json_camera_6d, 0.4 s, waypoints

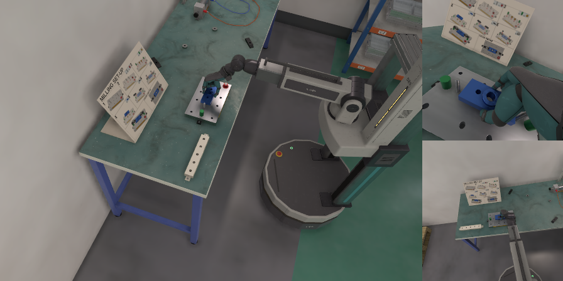R -11 -252 1789, -17 78 60, -95 -30 12, 26, tips 16 14 122, 16 76 123, 7 33 70, -8 29 64, -17 31 56. Base. Camera 1415, 7 -55 -83
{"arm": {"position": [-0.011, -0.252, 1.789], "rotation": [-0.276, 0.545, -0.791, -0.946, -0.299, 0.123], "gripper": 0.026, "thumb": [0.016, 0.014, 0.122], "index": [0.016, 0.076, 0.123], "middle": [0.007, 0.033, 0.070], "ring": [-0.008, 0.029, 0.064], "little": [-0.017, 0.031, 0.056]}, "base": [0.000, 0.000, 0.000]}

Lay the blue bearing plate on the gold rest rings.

{"arm": {"position": [-0.011, -0.247, 1.795], "rotation": [-0.282, 0.537, -0.795, -0.943, -0.307, 0.127], "gripper": 0.011, "thumb": [0.017, 0.035, 0.118], "index": [0.018, 0.052, 0.119], "middle": [0.007, 0.033, 0.070], "ring": [-0.008, 0.029, 0.063], "little": [-0.016, 0.031, 0.057]}, "base": [0.000, 0.000, 0.000]}
